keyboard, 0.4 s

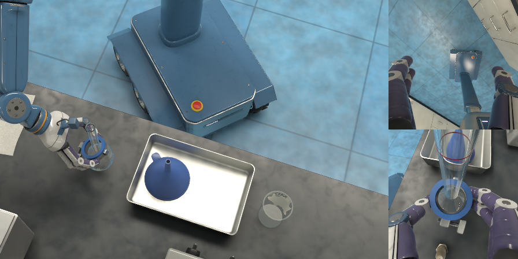R -169 1215 485, 69 71 -13, -10 -8 -99, 51, tips 0 -38 145, 12 29 146, -12 30 147. L 556 904 806, 0 100 0, -89 0 -46, 126, tips 0 75 145, 12 -74 147, -12 -74 147. Camera 1295, 6 91 41, 100 -6 0

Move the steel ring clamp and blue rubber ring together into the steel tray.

R> d2 r24 i1 q1 j2 x15
